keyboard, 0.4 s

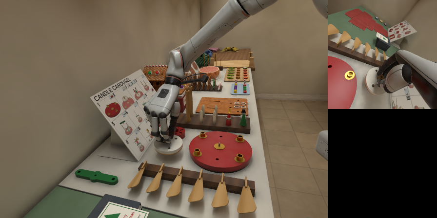R -24 396 626, -3 100 -3, -59 -4 -81, 9, tips 21 49 176, 34 79 178, 9 81 177, -15 60 80, -31 59 72. Base. Camera 485, -4 41 91, 100 10 0

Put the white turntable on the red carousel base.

> d70 r21 s2 e12 x9 thumb 1 1 0
